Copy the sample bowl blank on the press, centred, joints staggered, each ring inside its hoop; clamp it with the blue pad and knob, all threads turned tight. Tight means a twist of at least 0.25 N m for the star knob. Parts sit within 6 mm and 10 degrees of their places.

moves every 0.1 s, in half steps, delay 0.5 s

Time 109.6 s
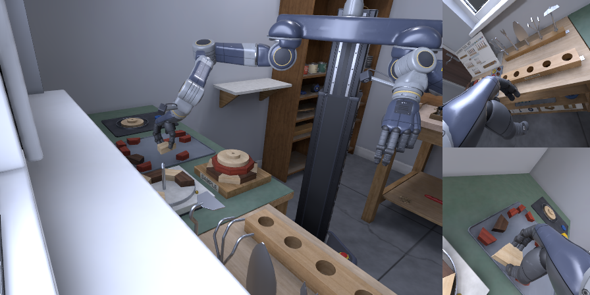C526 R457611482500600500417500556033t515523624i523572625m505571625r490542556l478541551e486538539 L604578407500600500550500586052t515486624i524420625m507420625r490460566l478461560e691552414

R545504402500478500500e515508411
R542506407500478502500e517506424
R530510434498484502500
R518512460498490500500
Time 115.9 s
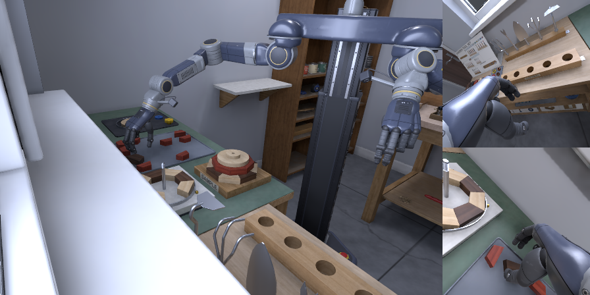C526 R430616489500600500437500422050t515514624i523579625m506579625r490541566l479539560e496544565 L604578407500600500551500586052t515486624i524420625m507420625r490460566l478461560e691552414

hold
hold
hold
hold
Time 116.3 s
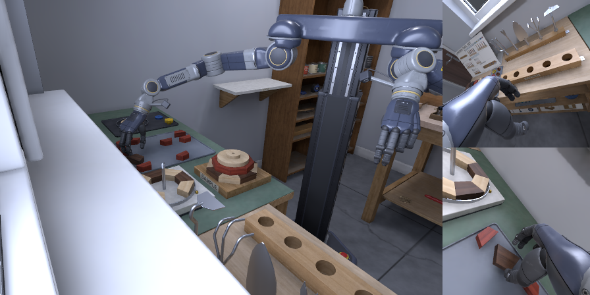C526 R425622495500600500448500415050t515514624i523579625m506579625r490541566l479539560e496551563 L604578407500600500551500586052t515486624i524420625m507420625r490460566l478461560e691552414

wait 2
R502510500
R502524498
R500532498
R500530500t500505500i500496500m500496500
R502516500t500512500i500488500m500489500
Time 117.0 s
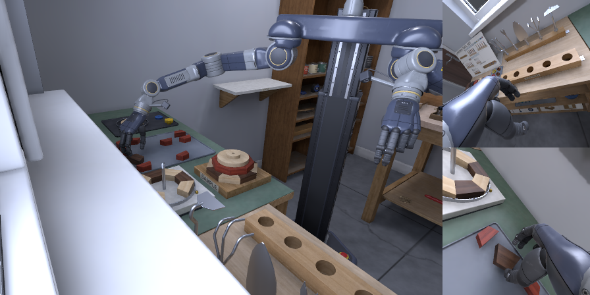C526 R425621495500600500448500415050t515514624i523579625m506579625r490541566l479539560e496551563 L604578407500600500551500586052t515486624i524420625m507420625r490460566l478461560e691552414

R504504501t500512500m500489500
Rt500501500i500498500m500499500
Rt501516496i499495498m500495498r500500498l500500499
Rt503533489i498487496m500488495r500500497l500500497
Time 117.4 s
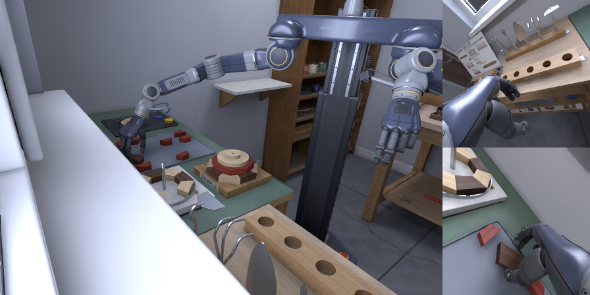C526 R424627494500600500448500415050t515514624i523579625m506579625r490541566l479539560e496555561 L604578407500600500551500586052t515486624i524420625m507420625r490460566l478461560e691552414

Rt505543482i498480494m499481492l501500497
R502496500t505540483i498479494m499480492r500500497
R502478500t505541482i498476493m499477491r500500497l501501497
R502454500
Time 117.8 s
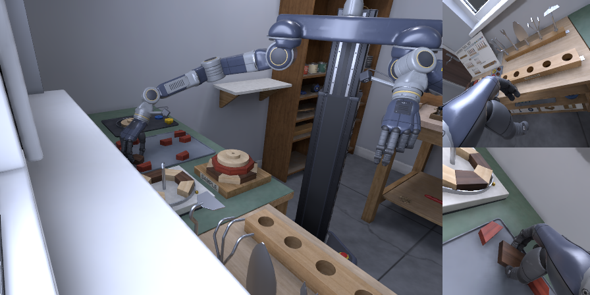C526 R424628494500600500448500415038t515520625i524572626m506573625r490541566l479539560e496556561 L604578407500600500551500586052t515486624i524420625m507420625r490460566l478461560e691552414

R502426502r500500497e496452516
R502404500m500478492r500500497l500500498e497440518
R504394499e496438514
R507398493500498500500i498477493r500501497l500500498e499442510
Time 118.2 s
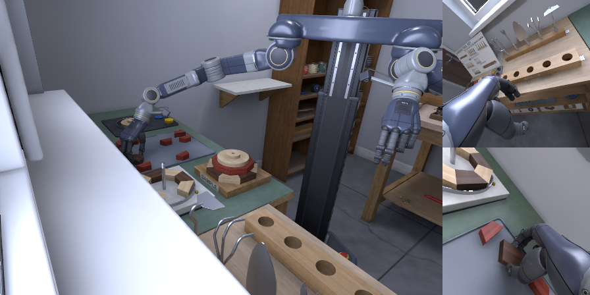C526 R424628494500600500448500415033t515524624i523572625m506572625r490540563l479539557e496555562 L604578407500600500551500586052t515486624i524420625m507420625r490460566l478461560e691552414

R517418478500490500500e498456502
R531440456500480500500
R544466434500468500500i497478493m498478491r499501499l500501499
R554484421500460500500
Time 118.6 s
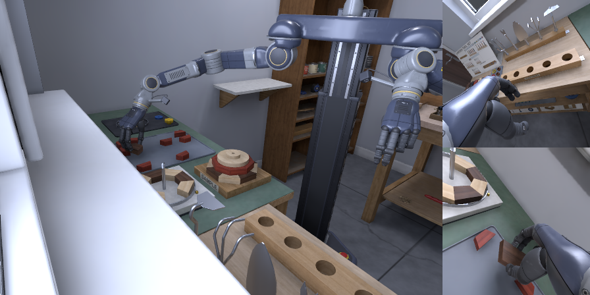C526 R424611494500600500447500415033t515523624i524572625m507572625r490540559l479540554e496543565 L604578407500600500551500586052t515486624i524420625m507420625r490460566l478461560e691552414

R559494414500458500500e478504456 L502500500
R559496414500458500500t505540482r500501499l500501499e477500450
R559496414500460500500e478508444
R559494414500460500500e479512438
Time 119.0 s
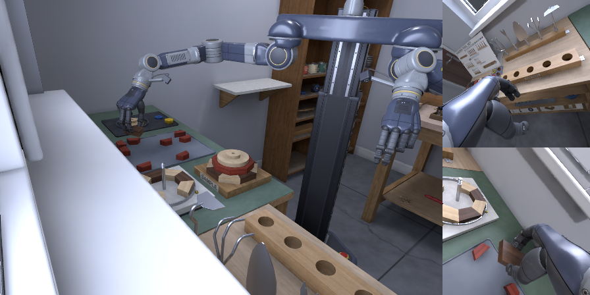C526 R429595487499600500457500410033t515523624i524572625m508572625r490541557l479540552e494537564 L604578407500600500551500586052t515486624i524420625m507420625r490460566l478461560e691552414

R559496414498458500500e480510432
R559496414498458500500t505541482e482504429
R559496414500460500500
R557496414500460500500
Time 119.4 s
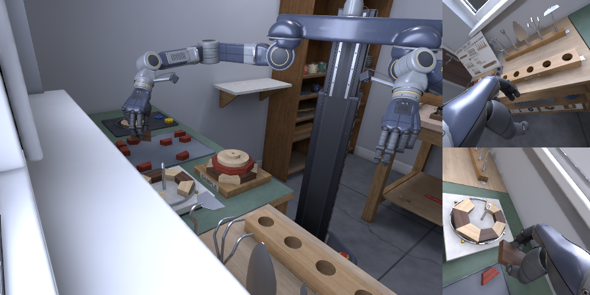C526 R441594469499600500487500401033t515523624i524572625m507572625r490542556l478541551e490538553 L604578407500600500551500586052t515486624i524420625m507420625r490460566l478461560e691552414

R557496416500460500500
R557498418500460500500e500498403
R551506429500462500500
R539518445500468500500
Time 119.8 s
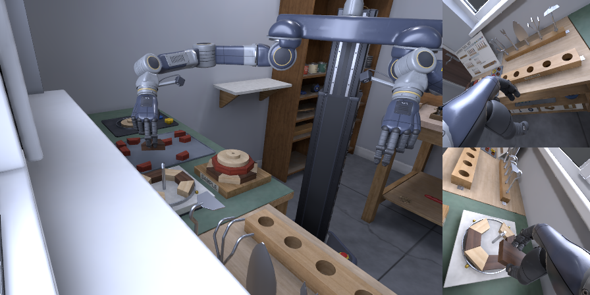C526 R454593449499600500519500402033t515523624i524572625m507572625r490543556l478542551e486539538 L604578407500600500551500586052t515486624i524420625m507420625r490460566l478461560e691552414

R526538463498482500500
R515554480
R507562493
R502564500
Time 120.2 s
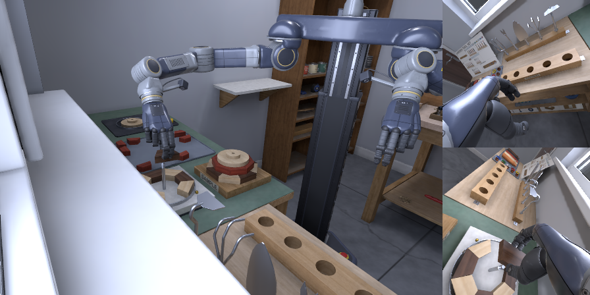C526 R466593431500600500548500412033t515523624i524572625m507572625r490543556l478542551e486540518 L604578407500600500550500586052t515486624i524420625m507420625r490460566l478461560e691552414

R502556502e506526485
R502544502e506516489
R502522500500500502500
R502506502
